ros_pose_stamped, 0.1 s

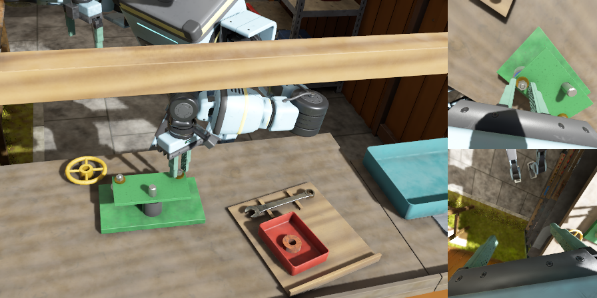R 347 -112 1124, 0 0 -100, 0 100 0, 110. L 441 353 968, 1 0 -100, 99 -11 1, 27. Base. Camera 1189 995 1848, -64 -44 -63, -62 78 10
right_pose: {position: {x: 0.3474, y: -0.1118, z: 1.1238}, orientation: {x: 0.000, y: -1.000, z: -0.001, w: 0.002}}
right_gripper: {position: 0.1100}
left_pose: {position: {x: 0.4409, y: 0.3526, z: 0.9683}, orientation: {x: 0.746, y: 0.665, z: 0.004, w: 0.003}}
left_gripper: {position: 0.0273}
base: {forward: 0.0000, left: 0.0000, turn_left: 0.000}

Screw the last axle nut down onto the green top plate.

right_pose: {position: {x: 0.3473, y: -0.1118, z: 1.1241}, orientation: {x: 0.000, y: -1.000, z: -0.001, w: 0.002}}
left_pose: {position: {x: 0.4411, y: 0.3524, z: 0.9685}, orientation: {x: 0.746, y: 0.666, z: 0.005, w: 0.004}}
left_gripper: {position: 0.0003}
base: {forward: -0.0001, left: 0.0000, turn_left: 0.000}
